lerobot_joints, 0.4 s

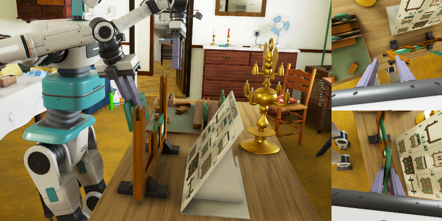R joints 132 86 -116 123 -72 77 -40, 397 -297 243, 26 35 -90, 95 -25 18, 17. L joints 125 26 -105 92 -55 78 62, 460 46 314, 5 -23 -97, 2 -97 24, 52. Torso joints 387. Base. Camera 725 -1309 546, -21 93 -29, 97 23 3
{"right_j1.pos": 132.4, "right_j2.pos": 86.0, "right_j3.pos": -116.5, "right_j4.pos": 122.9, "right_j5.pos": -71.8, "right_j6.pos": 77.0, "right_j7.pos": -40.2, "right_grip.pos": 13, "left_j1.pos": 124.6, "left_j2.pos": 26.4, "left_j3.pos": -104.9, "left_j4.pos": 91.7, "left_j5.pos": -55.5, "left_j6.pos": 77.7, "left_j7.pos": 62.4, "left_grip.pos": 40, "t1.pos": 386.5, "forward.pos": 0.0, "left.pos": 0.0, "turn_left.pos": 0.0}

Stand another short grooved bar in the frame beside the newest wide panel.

{"right_j1.pos": 122.4, "right_j2.pos": 78.2, "right_j3.pos": -120.5, "right_j4.pos": 107.9, "right_j5.pos": -68.3, "right_j6.pos": 78.3, "right_j7.pos": -63.7, "right_grip.pos": 0, "left_j1.pos": 120.8, "left_j2.pos": 37.8, "left_j3.pos": -107.8, "left_j4.pos": 106.6, "left_j5.pos": -62.8, "left_j6.pos": 76.9, "left_j7.pos": 50.2, "left_grip.pos": 40, "t1.pos": 386.6, "forward.pos": -0.1, "left.pos": 0.0, "turn_left.pos": 0.0}
